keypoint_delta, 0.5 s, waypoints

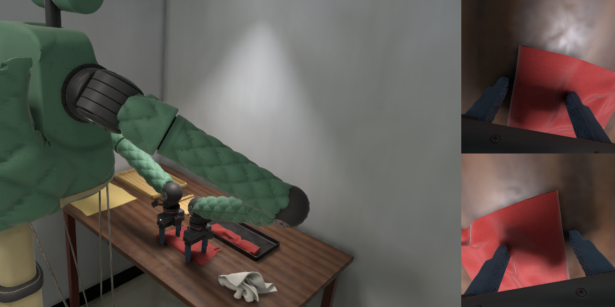R -53 943 1335, 0 100 0, -66 0 -75, 78. L -171 943 1439, 0 100 0, 67 0 75, 75. Base. Camera 957, 3 35 94, 100 -9 0

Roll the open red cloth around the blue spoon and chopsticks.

R497501497496499495504499504 L498500498495501493505501505 B500500500
